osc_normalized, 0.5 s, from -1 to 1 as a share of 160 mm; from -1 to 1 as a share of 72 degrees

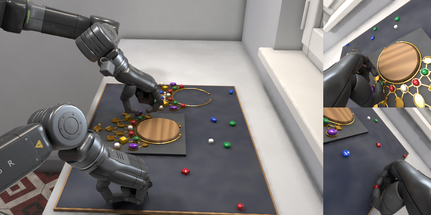R 473 -204 9, 0 0 -100, 94 34 0, 1, tips 18 35 106, 19 58 107, 7 43 71, -10 40 63, -21 39 56. L 478 88 35, 0 0 -100, -97 -23 0, 7, tips 18 -31 106, 18 -62 108, 6 -44 63, -10 -41 57, -22 -41 51. Base. Camera 556 -702 491, -3 88 -48, 100 4 1

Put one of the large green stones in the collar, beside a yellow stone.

[0.054, 0.423, 0.146, 0.002, 0.002, -0.085, 1.00, 0.001, 0.014, -0.006, 0.001, -0.015, 0.000, 0.000, 0.001, -0.030, 0.001, 0.005, -0.027, -0.007, 0.010, -0.018, 0.692, 0.004, 0.017, 0.004, 0.001, -0.087, 0.86, 0.000, 0.000, 0.000, 0.000, 0.000, 0.000, 0.000, 0.004, 0.051, 0.000, 0.000, 0.036, 0.002, 0.009, 0.041, 0.000, 0.000, 0.000]
